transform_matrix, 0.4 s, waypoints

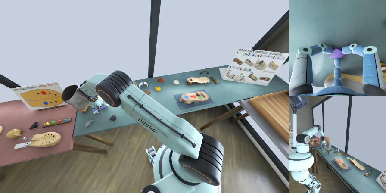R 499 377 -1, 0 0 -100, 35 94 0, 24, tips 0 -21 132, 17 10 132, -17 10 132. Base. Camera 37 183 717, 51 -21 -84, -38 -93 0
matrix: -0.937 0.348 -0.002 0.499 0.348 0.937 0.002 0.377 0.003 0.001 -1.000 -0.001; gripper: 0.024; thumb: 0.000 -0.021 0.132; index: 0.017 0.010 0.132; middle: -0.017 0.010 0.132
base: 0.000 0.000 0.000

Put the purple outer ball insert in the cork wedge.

matrix: -0.937 0.348 -0.002 0.486 0.348 0.937 0.003 0.372 0.003 0.002 -1.000 0.019; gripper: 0.021; thumb: 0.000 -0.020 0.132; index: 0.015 0.009 0.133; middle: -0.015 0.009 0.131
